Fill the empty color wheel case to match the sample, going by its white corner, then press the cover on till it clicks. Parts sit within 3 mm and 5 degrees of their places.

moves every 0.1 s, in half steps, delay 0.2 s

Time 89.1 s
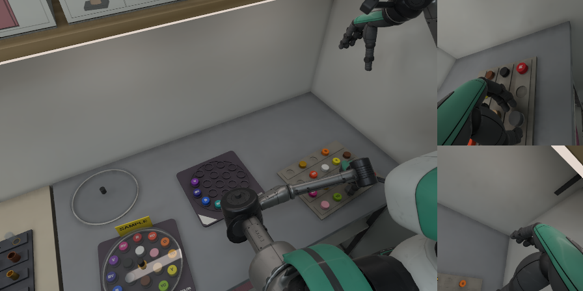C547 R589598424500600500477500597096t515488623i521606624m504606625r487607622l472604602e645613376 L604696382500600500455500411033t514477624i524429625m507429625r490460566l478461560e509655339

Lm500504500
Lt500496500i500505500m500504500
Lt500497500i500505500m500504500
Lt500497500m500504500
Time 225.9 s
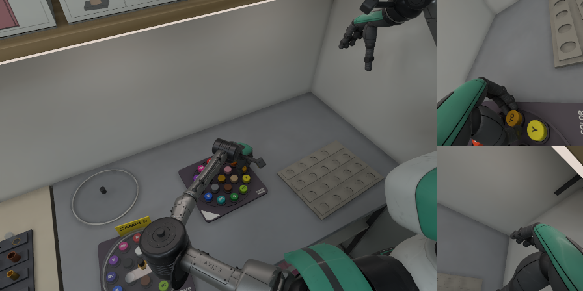C547 R589598424500600500477500597096t515488623i521606624m504606625r487607622l472604602e645612376 L517698407500600501453500412027t515475624i524434625m506433625r490457556l478459551e469639310

Lm500499500r500501504l500501503
Li500499500m500501500r500502506l500500506
Lr500501505
hold
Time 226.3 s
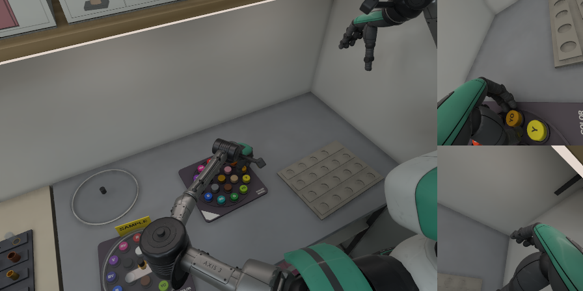C547 R589598424500600500477500597096t515488623i521606624m504606625r487607622l472604602e645612376 L517698407500600500453500412031t515476624i524431625m506429625r490459561l478461555e469639310

Lr500500502
Lr500500501
L500496498
L500488498t500501500
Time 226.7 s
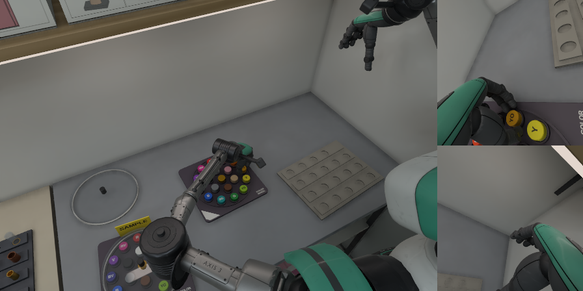C547 R589598424500600500477500597096t515488623i521606624m504606625r487607622l472604602e645612376 L517698407500600500453500412031t515476624i524430625m506430625r490460565l478461559e469639310

L498474498
L493460497500498500500e495480495
L468452493500490500500e488476484
L440452489500482498500e481476469
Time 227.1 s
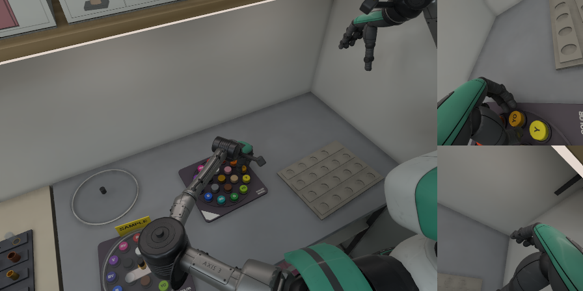C547 R589598424500600500477500597096t515488623i521606624m504606625r487607622l472604602e645612376 L516693407500600501453500412032t515477624i524430625m506430625r490460566l478461559e468637309

L412464480498474498500e478484456
L395470478500470500500e478484447
L384480476500466500500e480482445
L384486476500464500500
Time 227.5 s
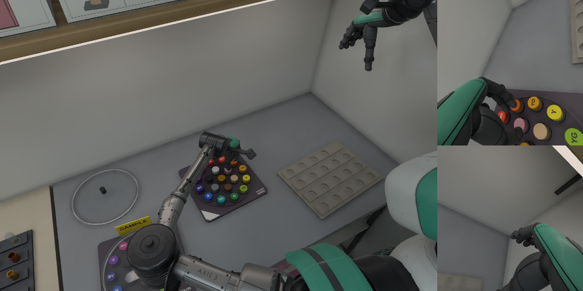C547 R589598424500600500477500597096t515488623i521606624m504606625r487607622l472604602e646612375 L500685404500600500468500405032t515477624i524430625m506430625r490460566l478461559e464633301

L384490476500460500500
L385492478500460502500
L384496476498460500500
L384496476498460500500
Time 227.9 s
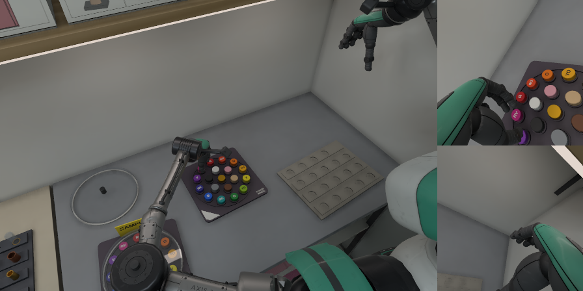C547 R589598424500600500477500597096t515488623i521606624m504606625r487607622l472604602e646612375 L477683400500600501494501400032t515477624i524430625m506430625r490460566l478461559e461630291

L382498477500460500500
L382498477500458502500
L384500476500458502500
L384502476500458502500
